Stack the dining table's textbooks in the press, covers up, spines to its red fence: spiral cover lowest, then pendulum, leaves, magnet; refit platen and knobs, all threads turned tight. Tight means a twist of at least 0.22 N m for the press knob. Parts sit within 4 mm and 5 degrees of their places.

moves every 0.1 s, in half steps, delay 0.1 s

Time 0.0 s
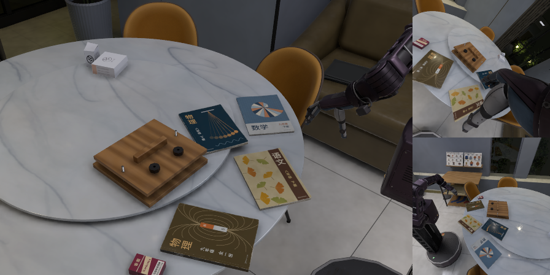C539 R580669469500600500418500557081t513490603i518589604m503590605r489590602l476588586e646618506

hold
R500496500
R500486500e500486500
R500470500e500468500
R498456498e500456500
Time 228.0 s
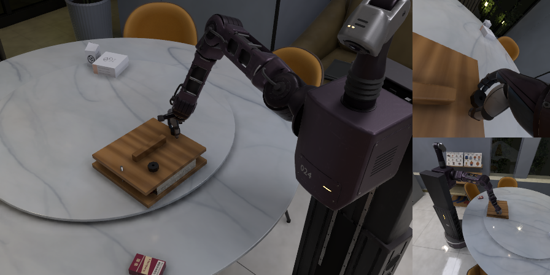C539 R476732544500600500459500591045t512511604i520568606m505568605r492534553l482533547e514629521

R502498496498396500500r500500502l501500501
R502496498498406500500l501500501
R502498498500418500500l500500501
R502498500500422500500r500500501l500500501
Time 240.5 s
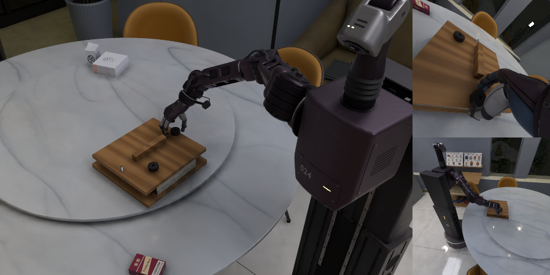C539 R476733544499600500408499460045t513511605i520568606m505568605r491534555l482533550e547658526

hold
Rt500511500i500490500m500489500
Rt500512500i500488500m500488500
Rt500511500i500491500m500489500
Rt500500499i500496499m500497499
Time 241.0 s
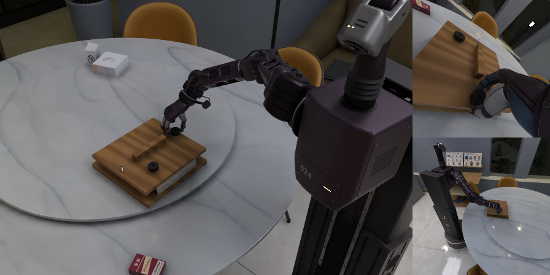C539 R476733544500600500408500460031t513517605i520560606m505560606r491534555l482533550e547658526

R500500498500502500500t501516496i499491497m500493497r500500499l500500499
R500500498500504500500t503531489i498484495m499486494r500500497l501500498
R500498498502520500500t505541481i497480492m499481491
R500498498502538500500i497480493l501501498
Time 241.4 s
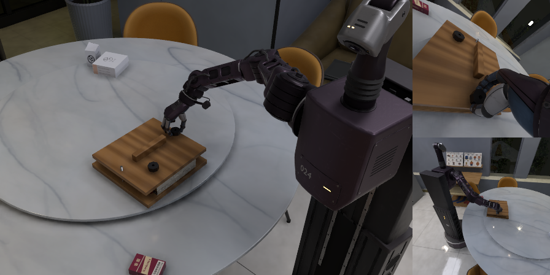C539 R476733544500600500407500463027t513518604i520557605m505558605r491534554l482533549e547658526

R500498498500554500500i497479492m500480491r500500498l501500498
R498496498500566500500i498478492r500500498
R496494498500572500500t503537484i498479493m500481492r500500498l500500498
R496494496498574502500t502535485i498481494m499482493r500500498l500500498
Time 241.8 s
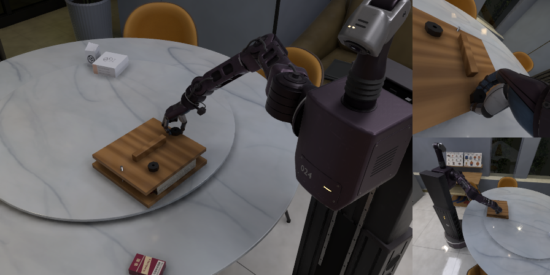C539 R476733544500600500400500502026t514519604i521557605m505558605r492533551l483533547e548647528

R496496494500576502500t502533487i497483495m499484493r500500498e380416479
R498496496500578500500t502529490i497486496m500486494r500501498l500501498
R498496498502592500500t504525492i497489497m501488495r500501498e416470470
R498498500502604500500t504521494i498491497m500489496
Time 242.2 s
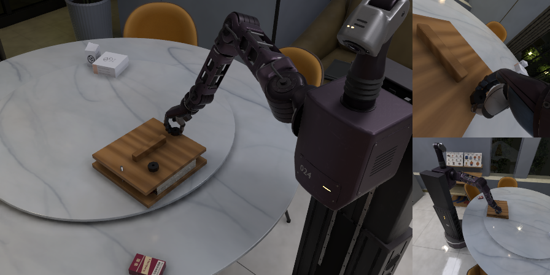C539 R476733544499600499416500554026t511518605i521556606m505558606r492534549l482534544e526629526

R500498500500614498500t504519495m500491497r500501499l500501499
R500498498500614498500
R500498498500614500500t503523493i498489497m500489496
R500498496500614500500t504529490i498486496m499486494r500501499
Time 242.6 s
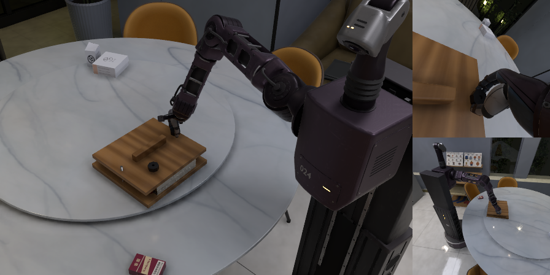C539 R476733544500600500480499598027t512518605i521557605m505558606r492535548l482535543e514629521

R500498496500612500500t505535486i497482494m499483492
R500498496500610500500t505539483i497480493m499481491
R498498494498590500500t505539482
R498498494498562500500t505537484i496482493
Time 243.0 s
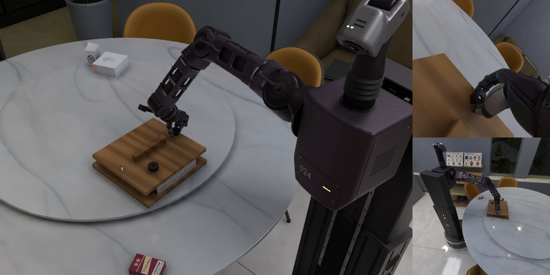C539 R476733544500600501556499583026t512519604i521556605m505558605r492536547l482535543e507636517

R500498494500532500500t505533486i496483494m499482492
R500498496500512502500t505530488i497484495m499484493
Rt505529489i498485495m500485494
Rt504528490
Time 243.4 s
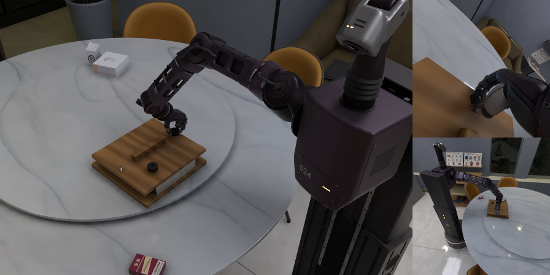C539 R476733544500600500572500569026t512519604i521557605m504558605r492536547l482535543e504640514

Rt504527491i497486496m500486495
hold
Rt504526491i497487496m500487495
R502496500
Rt504525492i498487496
hold
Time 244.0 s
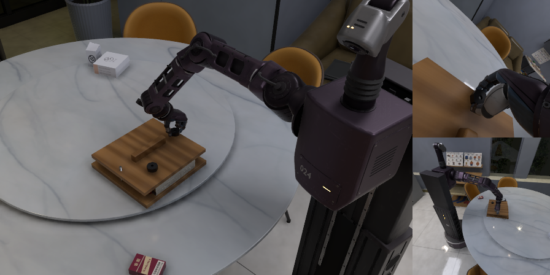C539 R476733544500600500572500570027t513518604i520557606m505558605r492536547l482535543e504639514

Rt504527491
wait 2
Rt502516496i499493498m500493497
R502498500500496500500t500501500i500499500m500499500
R502498500500480500500t500498500i500502500m500502500
R502498498500460500500t500497500i500504500m500504500
R502498498500430500500t500493500i500510500m500509500r500500501l500500501
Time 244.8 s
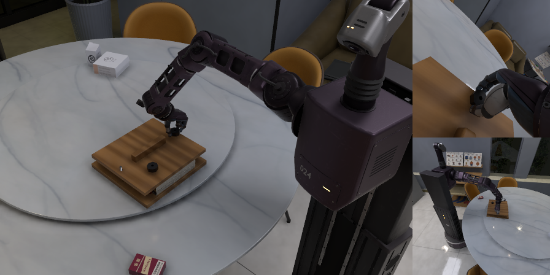C539 R476733544500600500565500576031t513515605i520558606m505559605r492536547l482535543e504639515

R502498498500404500500t499493499m500508500r500499503l500499503
R502498498500390500500
R500498496500386500500t500499500r500499505l501499504e535468520
R500498496500386500500t500502501l500500503
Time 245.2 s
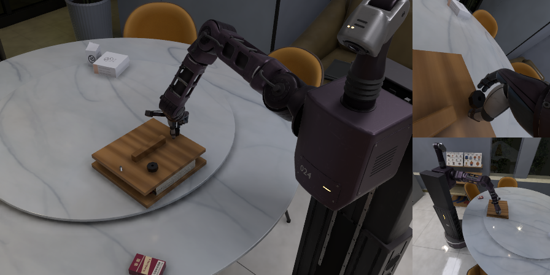C539 R476733544500600500502500600047t512508604i520567606m505567605r492535550l482534546e510632519

R500498496500386502500
R502498496500390500500t500502500r500500502l500500501
R502498496500396500500l500500501
R502498498500406500500r500500502
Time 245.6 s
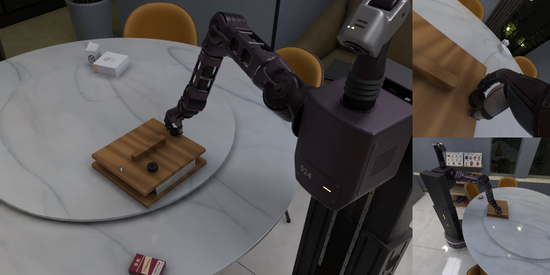C539 R476733544500600501430500572044t513511605i520568606m505568605r492534554l482534548e517627522

R502498498498416500500
R502498498498424500500l501499501
R504500500500426500500e632598523
R504502500502426500500e615624504
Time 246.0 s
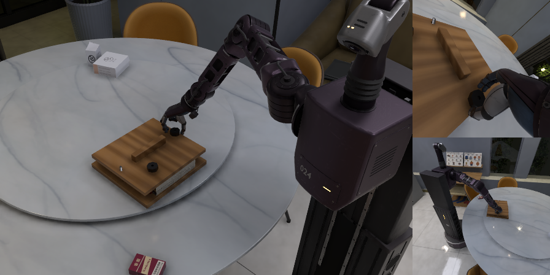C539 R476732544500600500402500520044t513511605i520568606m505568605r492534555l482533550e534633528

R502502496500424500500
R502502496500432500500
R500500496498444500500
R500498496498466500500
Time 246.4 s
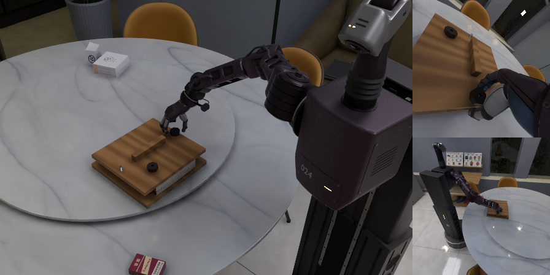C539 R476733544500600501405500470044t513511605i520568606m505568605r492534555l482533550e549654527

hold
hold
hold
hold
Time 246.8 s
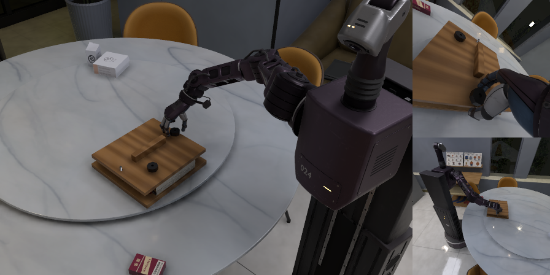C539 R476733544500600500408500460044t513511605i520568606m505568605r492534555l482533550e547657526

hold
hold
R498500496
hold
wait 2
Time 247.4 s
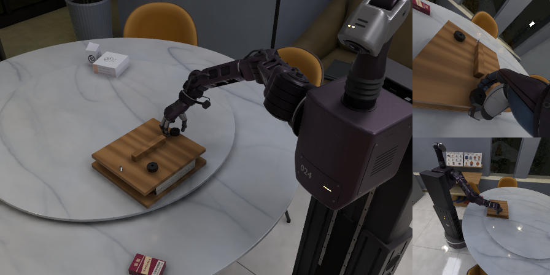C539 R476733544500600500408500460044t513511605i520568606m505568605r492534555l482533550e547657526

Rt500509500i500490500m500490500
Rt500512500i500488500m500488500
Rt500512500i500491500m500489500
R500498496502502500500t500501500i500498500m500499500
Rt501514496i499490497m500493497r500500499l500500499
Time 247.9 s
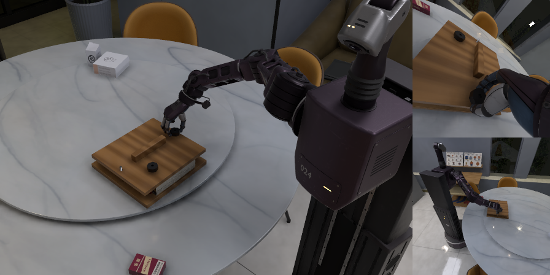C539 R476733544500600500408500460029t512518605i520560606m505559606r492534555l482533550e547657526

R502500498500504500500t503529489i498483494m500486493r500500497l500500498
R502500498500518500500t505539481i497478491m499480490
R502498496500536500500t505538482i497478492m499481491l501500498
R500498496500554500500t506538482i496477492m499480492r500500498l501500498
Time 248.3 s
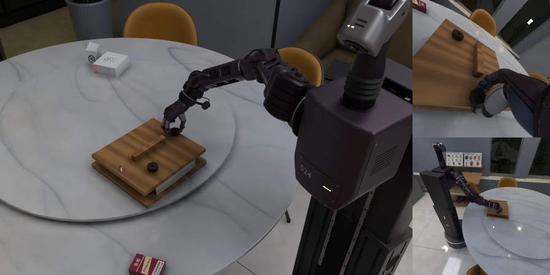C539 R476733544500600500406500466026t511520604i521559605m505558605r492534553l482533548e548656526

R498496498500564500500r500500498
R498496498500568500500t508536483i496478492m500481492r500500498l500500498
R496496498500572502500t507534485i498479493m501483493r499500498l500500498
R498496496500574502500t506531488i498481494m501486494r499500498e382414480
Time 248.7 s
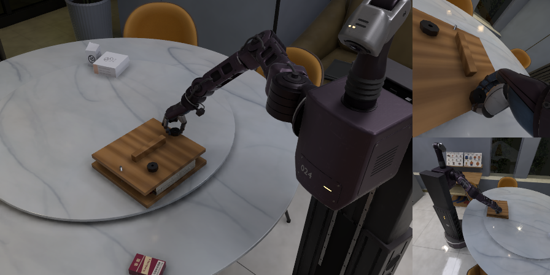C539 R476733544500600500400500507025t511520604i520558606m504557605r492534551l483533546e544642529

R498498496500574500500t506528490i497484495m500487495r500500498l500501498
R498496498500586500500t507525492i497487496m499489496r500501498e418470472
R498498498500602500500t507522493i498488496m499490496
R498498498502612500500i498488497m500491497l500501499
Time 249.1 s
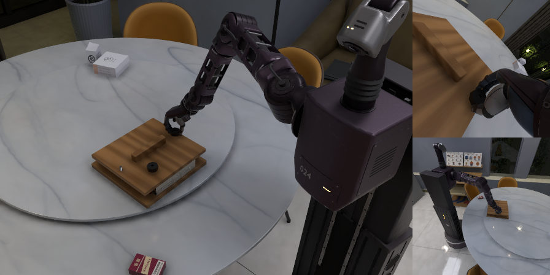C539 R476733544499600499419500558026t511519605i520557606m505557605r492534548l482534544e523628524

R498498498502616498500t506523493r500501499
R498498498500614500500t506526491i497487496m500490496
R498498498500614500500t506529490i497485495m499488495r500501499l500501500
R496498498500614500500t506530489i498484495
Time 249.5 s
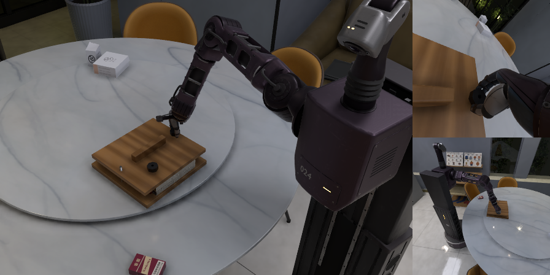C539 R476733544500600501486499599026t512518604i520558606m505557605r492535547l482535543e513630520

R496498498498612500500t506533487i498483494m500487494
R496498498498594502500t506534487i498482494
R494498498500568502500t506533487
R494496496500540502500t506532488
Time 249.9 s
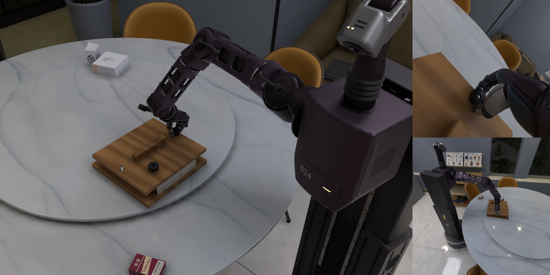C539 R477733544501600500558499581026t512519604i521557606m505556605r492536547l482535543e506638516

Rt507530489i497484495m499487495
hold
R496498498500500502500t508528490m499488495
R496498498i497484495
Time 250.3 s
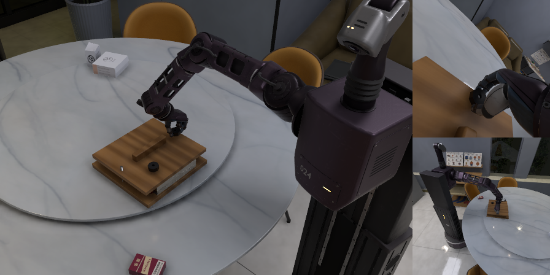C539 R477733544501600500572500570026t511519604i521558606m505557605r492536547l482535543e504640515

hold
Rt505519495i498490497m500492497
Rt501504499i500497499m500498499
R496498498500494502500t500498500i500501500m500501500
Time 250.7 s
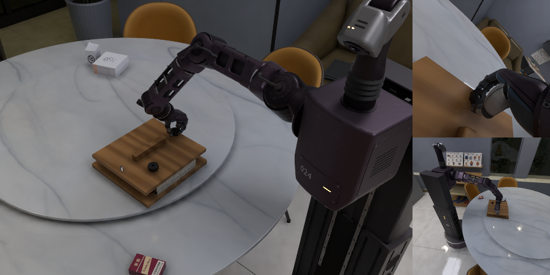C539 R477733544500600500572500570027t512519604i520558606m504557605r492536547l482535543e504640514

R496498498500478502500t500496500i500503500m500503500
R496498498500454500500t500494500i500506500m500506500r500500501l500500501
R498498500500424500500t501492500i500510500m501511500r500500503l500498502
R500498500500400500500t501495500i500507499m501511499r500499503l501497503
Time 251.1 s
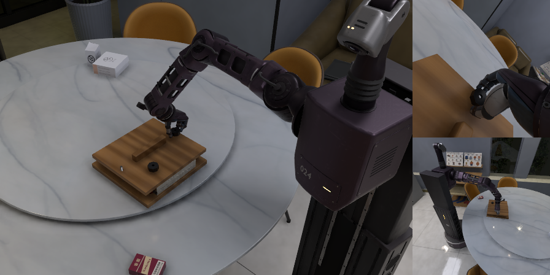C539 R476733544500600500554500584037t511514604i521564606m504563605r492536547l482535543e505638516

R502496498500388500500t501498500i499503500m501504500r500498505l500499503
R502496498500386500500m501499500r500499503l500500502e535466520
R500498496500384502500t500501500i500499500r500500503l500500502
R500500496498386502500r500500502
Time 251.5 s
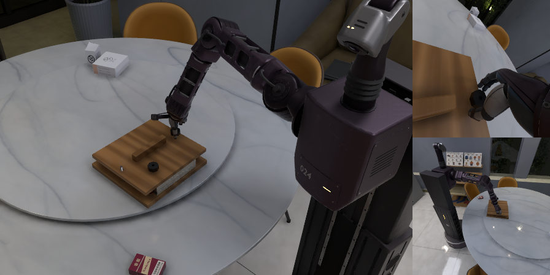C539 R476733544500600501478499598046t512510604i520569606m505569605r492534552l482533547e512630520

R502500496498394500500l500500501
R502498498500400500500r500500502l500500501
R502496500500412500500l500500501
R502496500500424500500r500500501l500500501
